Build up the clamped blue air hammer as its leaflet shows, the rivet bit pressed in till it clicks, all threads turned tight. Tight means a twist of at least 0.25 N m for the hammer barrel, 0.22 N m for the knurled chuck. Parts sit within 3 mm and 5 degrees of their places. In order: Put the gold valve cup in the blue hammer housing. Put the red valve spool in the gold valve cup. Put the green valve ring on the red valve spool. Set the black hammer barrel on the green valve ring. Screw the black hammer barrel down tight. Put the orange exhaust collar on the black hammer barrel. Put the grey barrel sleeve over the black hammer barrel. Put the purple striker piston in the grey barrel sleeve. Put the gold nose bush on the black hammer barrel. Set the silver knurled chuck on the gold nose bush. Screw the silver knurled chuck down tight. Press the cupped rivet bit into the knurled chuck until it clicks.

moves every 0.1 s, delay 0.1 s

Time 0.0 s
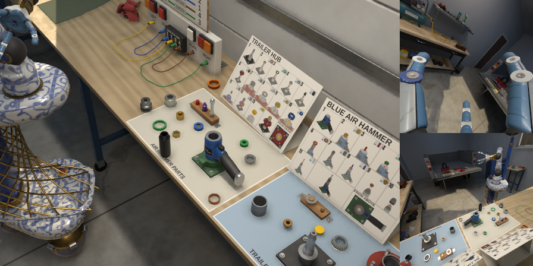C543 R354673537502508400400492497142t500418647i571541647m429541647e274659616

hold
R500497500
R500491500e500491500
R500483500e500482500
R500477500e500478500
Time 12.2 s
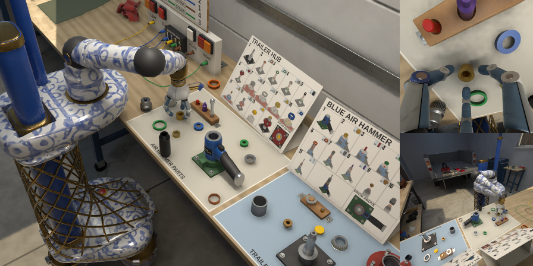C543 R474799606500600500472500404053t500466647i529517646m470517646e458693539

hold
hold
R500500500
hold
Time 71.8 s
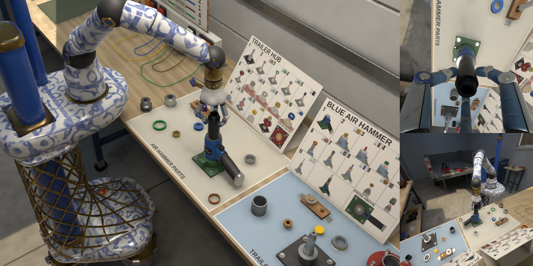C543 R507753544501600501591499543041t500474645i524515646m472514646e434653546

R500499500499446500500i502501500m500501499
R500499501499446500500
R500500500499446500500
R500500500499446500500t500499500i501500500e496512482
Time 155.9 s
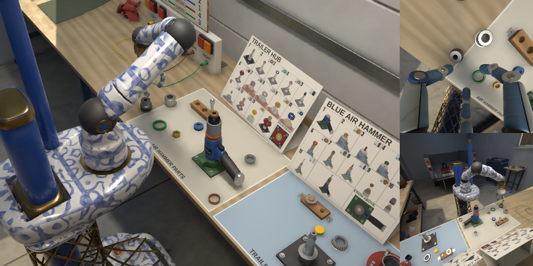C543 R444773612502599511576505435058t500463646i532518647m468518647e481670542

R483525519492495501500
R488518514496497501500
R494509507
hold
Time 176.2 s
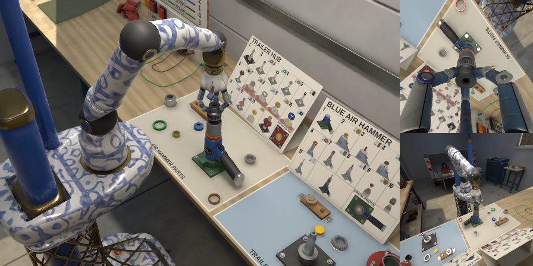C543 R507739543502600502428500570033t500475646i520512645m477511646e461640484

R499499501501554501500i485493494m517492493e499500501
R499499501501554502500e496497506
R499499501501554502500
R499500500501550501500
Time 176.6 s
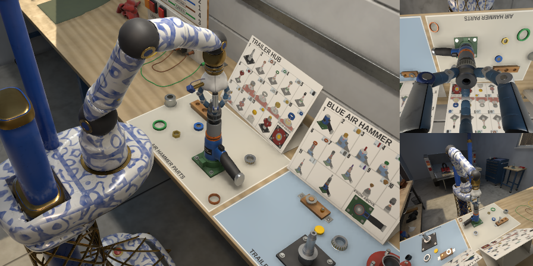C543 R507739543501600501503499600033t500476645i520512646m476511646e460640486

R499500500501530500500
R500499500501510500500t500512495i485492493m518491492
hold
Rt500510496i487493494m515493493
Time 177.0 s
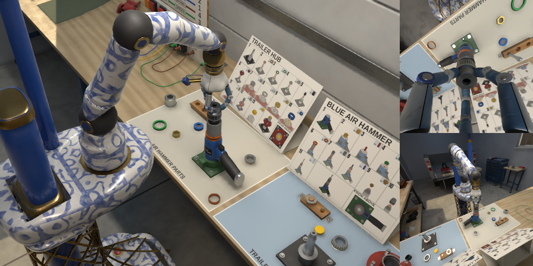C543 R507739543502600502540498592033t500477645i520513646m477512646e456637490

Rt500506498i492496497m510496496
Rt500502499i497499499m503499499
Rt500499500i501500500m499500500
R499500500500499500500t500499500i501500500m499500500
R500500500500495500500t500498500i501501500m499501500
R500500500499477500500t500498500i502501500m499501500e508505490
R500500500499456499500t500496500i503502500m497502500
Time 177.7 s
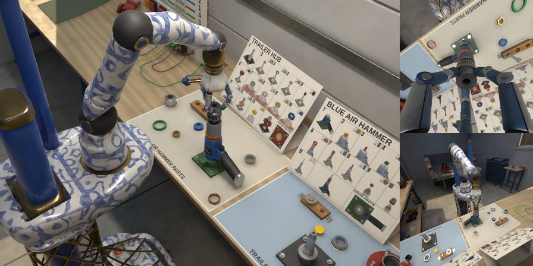C543 R507739543501600502537498593038t500474646i522514646m474513647e456637490

R500500500499447499500m497502500
R500500500499446499500i503501500m498502500e516513479
R500499500499447498500t500498500m500501500
R501499500499447498500i502501500m501501500e517517479
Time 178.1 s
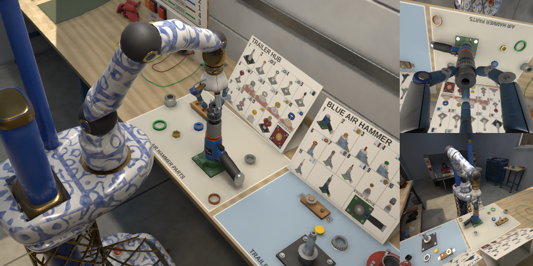C543 R507739543501600502464499593045t500471646i525515646m471515647e462642482

R500500500499446499500t500498501
R500501500499446499500
R500500500499447498500
R500500500498447498500i501500500e518522484
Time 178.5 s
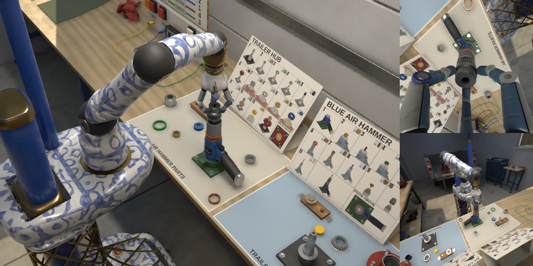C543 R507739543501600502407500536047t500468646i527516646m472516647e470650473

R500500500498447499500
R500500500499446499500
R500500500499446498500
R500500500499447498500e516525490
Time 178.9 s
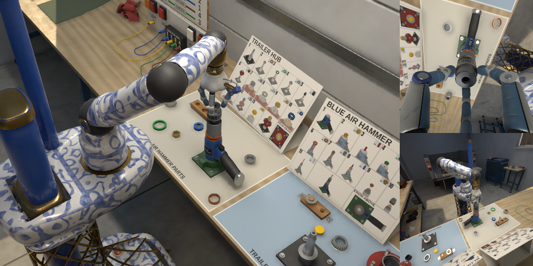C543 R507739543501600502410502456048t500468647i528516646m472516647e478660467

R500500500499447499500
R500500500498446499500
R499500500498446498500e514523495
R499500500499446499500
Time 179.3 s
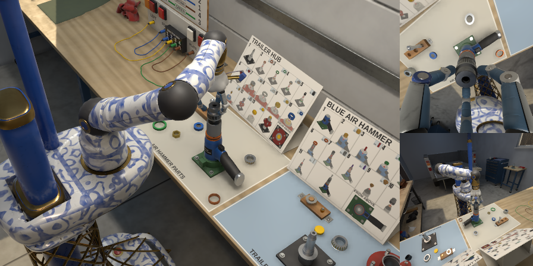C543 R507739543501600502471502404048t500468647i528516646m472516647e484670463

R500501500499447499500
R500501500499447499500e511522499
R500500500499446498500
R500500500499446498500e509521500
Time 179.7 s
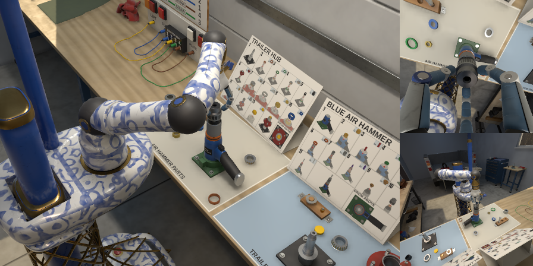C543 R507739543501600502551501414048t500468647i528516646m472516647e489680461

R500500500498447499500
R500500500498446499500e509519503
R500500500499446499500
R500500500499447498500e502505501
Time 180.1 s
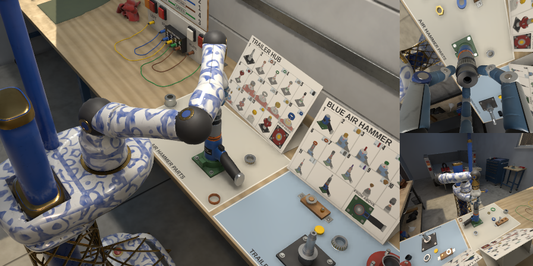C543 R507739543501600502598499480048t500468647i528516646m472516647e493689462

R500500500499447498500
R500500500498446499500t500503500i498499500m503499500e499495501
R500500500498446499500t500509500i493496500m508496500
R499500500499450498500t500506500i495497500m505497500
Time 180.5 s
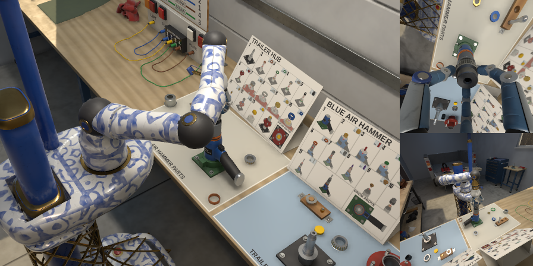C543 R507739543501600502581498558047t500469647i527516646m473516647e494691462

R500500500500469499500t500505499i494496499m506496498
Rt500507497i490494496m512494495
Rt500510495i486492493m516492492
R499499500500505500500t500507497i490494495m513494495
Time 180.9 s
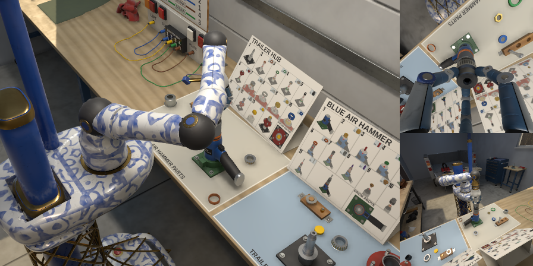C543 R507739543501600502545498589035t500476646i522513646m476512647e495693462

R499499500500524500500
R500499500501544501500i490494495m513494494
R499499500501552502500t500508497i487493495m514492494e494484499
R500499500501553502500t500509496i485493494m515491493
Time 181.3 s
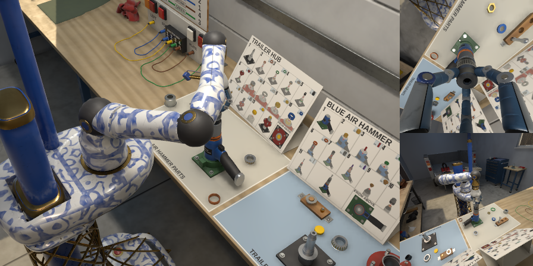C543 R507739543502600502573498568034t500476646i522512646m478513646e493689462

R500499500501554501500t500510496i484492493
R499498500502554501500i484493493m515491493e490481498
R500499500502554501500
R500499500501554501500
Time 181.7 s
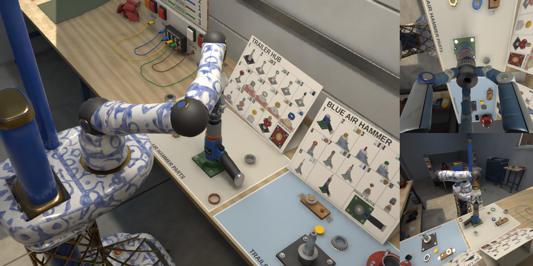C543 R507739543502600501600499492034t500477646i522512646m478512646e490681462

R499498500501554501500m515491493
R500499499502554501500e489481502
R500499499502554501500
R499498499502554502500
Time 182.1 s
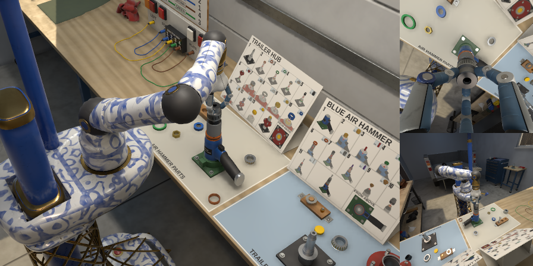C543 R507739543502600501562500421034t500476646i523512646m478512646e485671463

R499499499502553502500t500511495i483494492m514491493
R499499500501553501500
R499498500501554501500
R499498500502554501500i483495493
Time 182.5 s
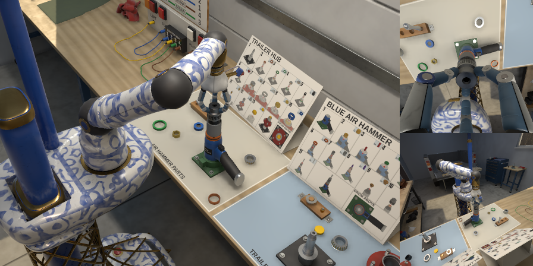C543 R507739543501600502494502400033t500475646i523511645m478511645e479661467

R499499499502554501500e484479512
R499499499501554501500
R499499500501554502500
R498499500501553502500
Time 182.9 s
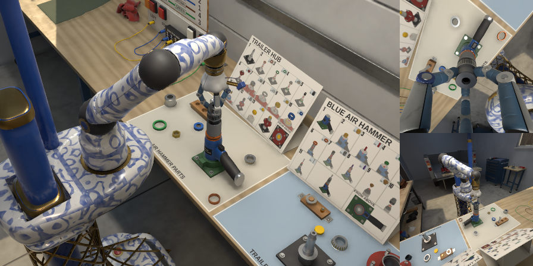C543 R507740543502600501416502446033t500475646i522511645m478510646e471651472

R498499500501553501500t500513495i485495494m514493494
R498499500501554501500
R498499500501554501500
R499499500501554501500e488491513
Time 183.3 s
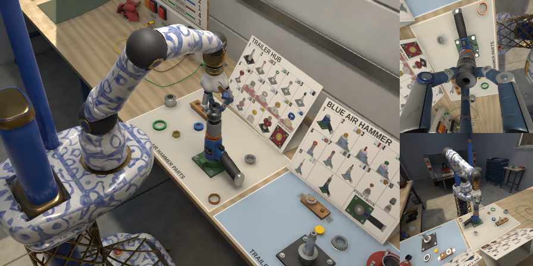C543 R507740543501600501403501525034t500475646i521511645m477510646e463642481

R499499500502554501500e496498503
R499499500502553501500m516493493e500500499
R499499500501553502500e497498504
R499499501501554502500
